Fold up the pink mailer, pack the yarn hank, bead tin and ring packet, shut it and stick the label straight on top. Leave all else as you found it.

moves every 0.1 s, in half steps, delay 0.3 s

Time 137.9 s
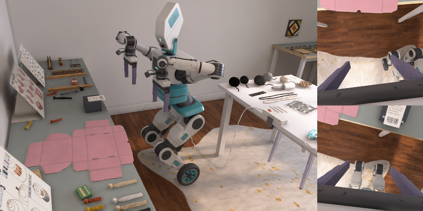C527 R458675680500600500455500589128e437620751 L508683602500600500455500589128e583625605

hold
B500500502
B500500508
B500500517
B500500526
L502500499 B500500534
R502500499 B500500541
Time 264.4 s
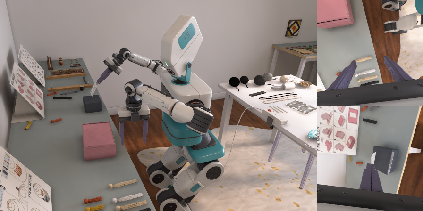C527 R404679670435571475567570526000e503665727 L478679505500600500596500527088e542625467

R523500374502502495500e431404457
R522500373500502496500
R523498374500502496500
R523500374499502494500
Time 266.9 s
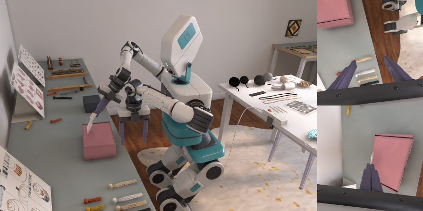C527 R423679561445582484579557522000e461613646 L478679505500600500596500527088e542625467

R498532501
R502526499
R505520502501500497500
R509516505502500495500
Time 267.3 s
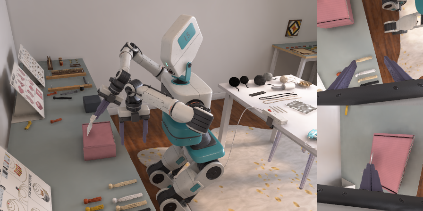C527 R422685562445582485579557522000e460614646 L478679505500600500596500527088e542625467

R515518504503500488500
R520520506504500480500
R520524506507500477500
R518528505508500474500
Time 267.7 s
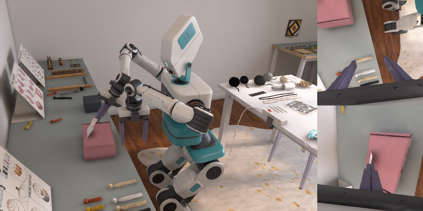C527 R424688562449585486581553523000e458616646 L478679505500600500596500527088e542625467

R515532504509500472500
R510532502509500472500
R505532502507500472500
R504528500506500475540
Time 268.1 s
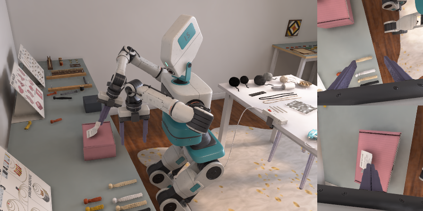C527 R428694563467594491590535526000e455621644 L478679505500600500596500527088e542625467

R502516499504500485540
R500506500501498497540
R500500500501500502540
R500500500500500500540
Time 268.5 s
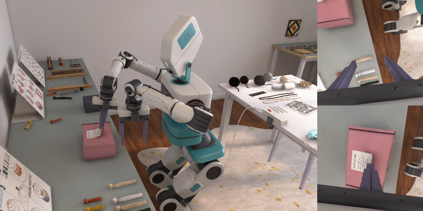C527 R429700564484599495595517527000e453627641 L478679505500600500596500527088e542625467

R500500500500500500523
hold
hold
R500502500501500497500
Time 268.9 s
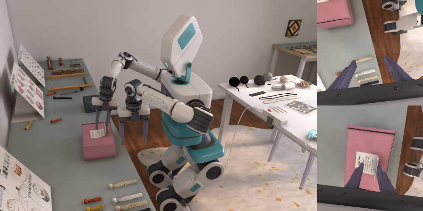C527 R429700564484599495595517527042e453627641 L478679505500600500596500527088e542625467

R505518502505500482500
R511536504508500470500
R508536503508500470500
R504532500507500477526
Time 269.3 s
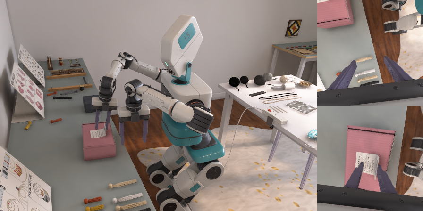C527 R430703564492600498596508527041e452629639 L478679505500600500596500527088e542625467

R502514499504500489500
R502502499501500497500
R500504500
R498504501
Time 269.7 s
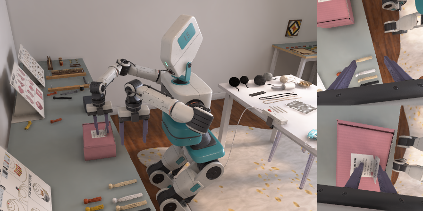C527 R431707564506600501596493527052e450636634 L478679505500600500596500527088e542625467

R498494501
R491480500501500502500
R464462490498500510500
R441452482494500516500
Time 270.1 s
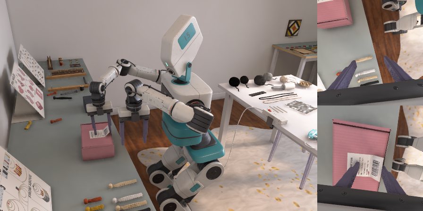C527 R431706564507600502596493527068e451636634 L478679505500600500596500527088e542625467

R456468485497500512500
R482490495
hold
hold
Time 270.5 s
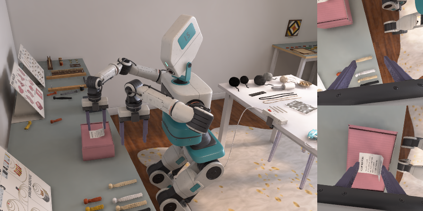C527 R422698562499600500596501527068e452633631 L478679505500600500596500527088e542625467

hold
hold
hold
R502502499
hold
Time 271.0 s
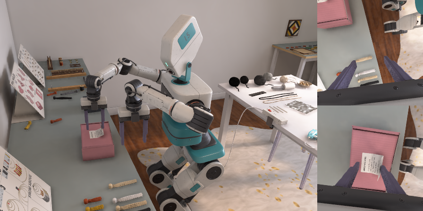C527 R422698561498600500596502527068e452633631 L478679505500600500596500527088e542625467

hold
hold
R500500500500500500492
hold
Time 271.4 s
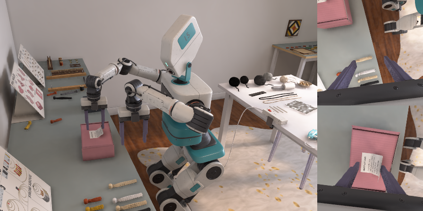C527 R422698561498600500596502527068e452633631 L478679505500600500596500527088e542625467

hold
hold
hold
hold
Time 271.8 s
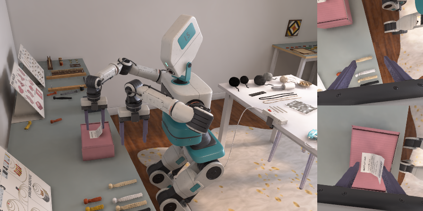C527 R422698561498600500596502527064e452633631 L478679505500600500596500527088e542625467

R501498502500500500493
R504498503e502492504
R505498502500500500492e503490505
R505498502
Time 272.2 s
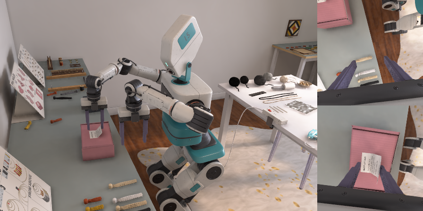C527 R422698561498600500596502527053e452633631 L478679505500600500596500527088e542625467

R505500502500500500492
R505498502
R505498502500500500493
R508498503
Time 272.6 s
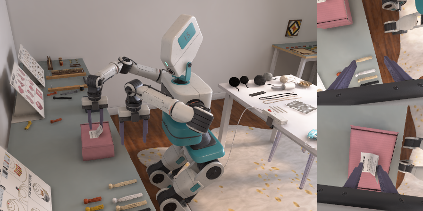C527 R423698562498600500596502527037e453632632 L478679505500600500596500527088e542625467

R508498503500500500492
R505496502
R505496502500500500492
R507498501
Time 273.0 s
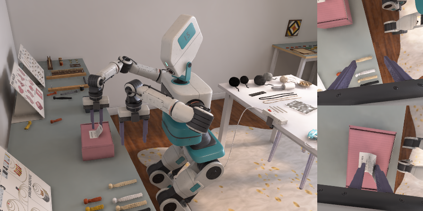C527 R425697562498600499596502527022e453631633 L478679505500600500596500527088e542625467

R507498501
R505498502
R505498502
hold
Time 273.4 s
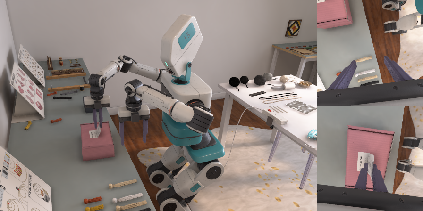C527 R426697563498600499596503527014e453630634 L478679505500600500596500527088e542625467

R500500500
R500500500500500500486
hold
hold
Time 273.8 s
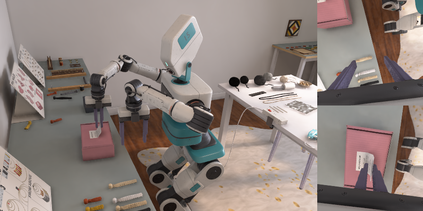C527 R427697563498600499596503527014e453630635 L478679505500600500596500527088e542625467

hold
hold
hold
hold
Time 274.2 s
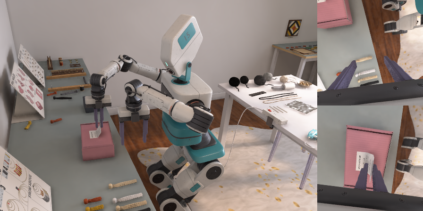C527 R427696563498600499596503527001e453630635 L478679505500600500596500527088e542625467

hold
R485482496492500526500
R469462490485502553500
R467452491482502561500
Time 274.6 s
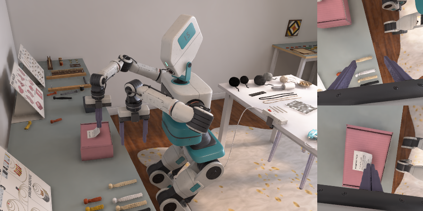C527 R427697563498600499596503527000e453630635 L478679505500600500596500527088e542625467

R470456492483502559500
R482480495489502538500
R496504497494500516500
R504514500498500505500
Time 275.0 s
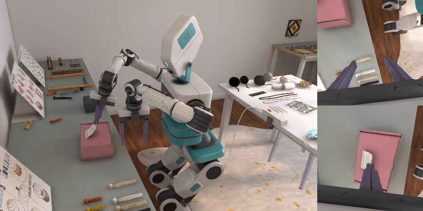C527 R421689561461591490588541524000e457618643 L478679505500600500596500527088e542625467

R508514503500500500500
R514516502503500492500
R518520505504500485500
R520524506506498480500
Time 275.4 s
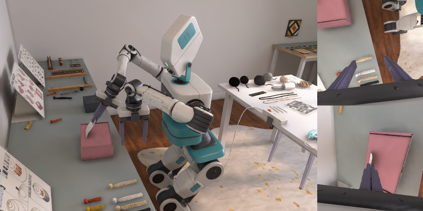C527 R420689561449585486582553522000e458617644 L478679505500600500596500527088e542625467

R519528507508500474500
R515532504508500470500
R512534501509500467500
R507532501511500466500
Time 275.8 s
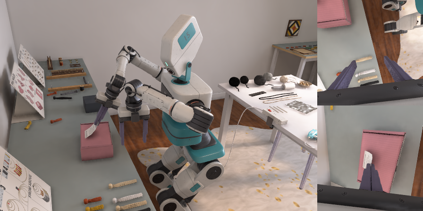C527 R424693562460591489588542524000e456621643 L478679505500600500596500527088e542625467

R503528501511500466500
R501522502508500470500
R500516500506500475500
R499508498504500485500
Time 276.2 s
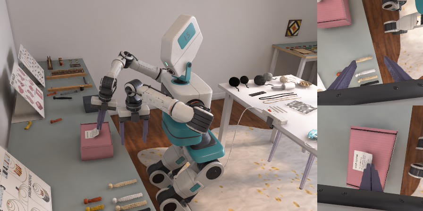C527 R426701562485599496595516526000e452630637 L478679505500600500596500527088e542625467

hold
hold
hold
R500502500498500501514
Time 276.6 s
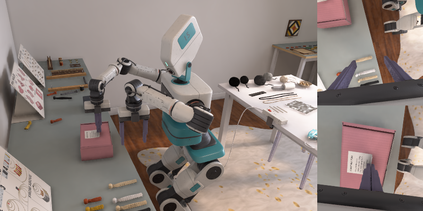C527 R426704562501600500597499526000e451634633 L478679504500600500596500527088e542625467

hold
hold
hold
hold
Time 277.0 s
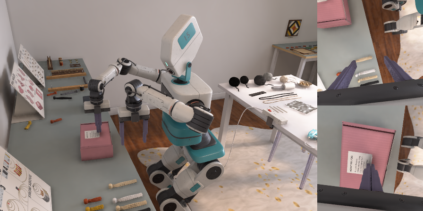C527 R426704562500600499597500526000e451634634 L478679505500600500596500527088e542625467

hold
R496500500503500496512
R488500499503500492500
R485502496504500489512
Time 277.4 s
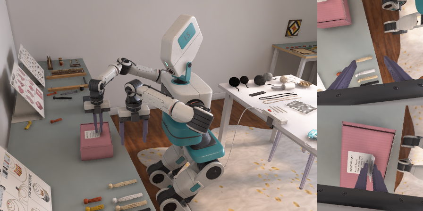C527 R426704562500600499597500526014e451634634 L478679505500600500596500527088e542625467

R485502496503500488500
R487502495503500488512
R487504495504500489500
R487506495503500492500
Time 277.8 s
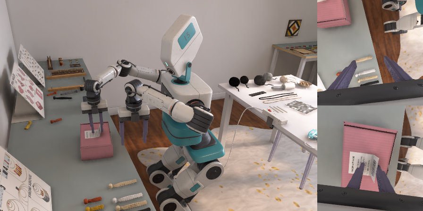C527 R423704562508600502596491526038e452638627 L478679505500600500596500527088e542625467

R487506495501500493500
R489508496502500495500
R495512498
R498512501
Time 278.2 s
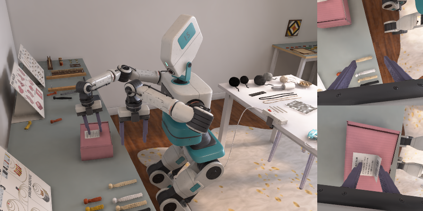C527 R420705561516599504595483526050e454643619 L478679505500600500596500527088e542625467

hold
hold
R500512500500500500513
R503510501500500500524
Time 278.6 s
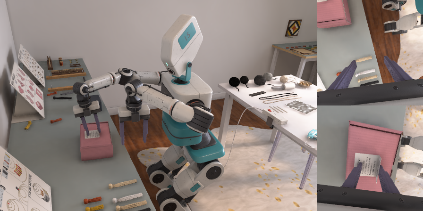C527 R420706561517599504595483526049e455644617 L478679505500600500596500527088e542625467

R505510502500500500500
R511510504501500502536
R511512506501500502500
R511514506500500500517
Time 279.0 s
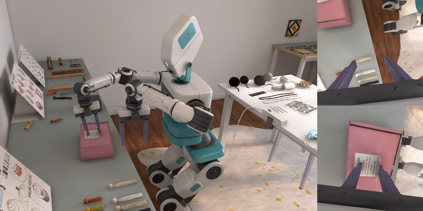C527 R420706561515599504595484526050e454643619 L478679505500600500596500527088e542625467

R514512507500500500500
R517514508500500500500
R519512509502500499500
R519510507502500499500e499492512
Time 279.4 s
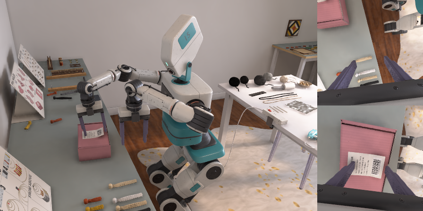C527 R422705561511599503596488526098e452640625 L478679505500600500596500527088e542625467

R513510505
R511510504
hold
hold
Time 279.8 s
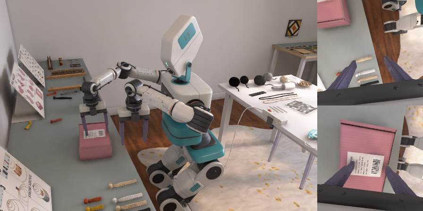C527 R425706562508600502596492526098e452637629 L478679505500600500596500527088e542625467

R504494505502498495500
R508482507502496495500
R535484512
R564496519501500502500
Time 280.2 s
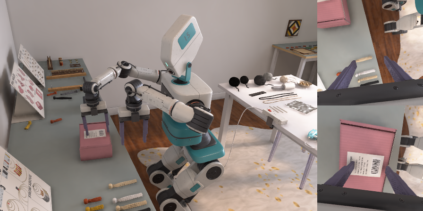C527 R425706562508600502596492526098e452637629 L478679505500600500596500527088e542625467

R547512515499500503500
R516526506
R501524502
hold
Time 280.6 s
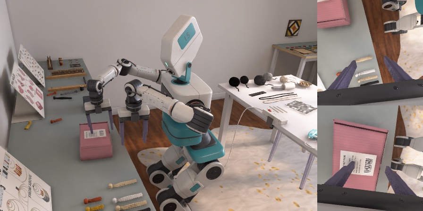C527 R434704565508600502596492528098e451634635 L478679505500600500596500527088e542625467

R500498500
R505484502
R536482510
R562492519
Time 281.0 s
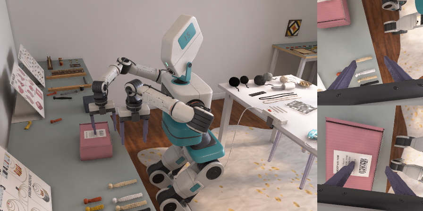C527 R434706565507600502596493527098e451634636 L478679505500600500596500527088e542625467

R546512514e500488520
R515526504
R500520500
R500512500
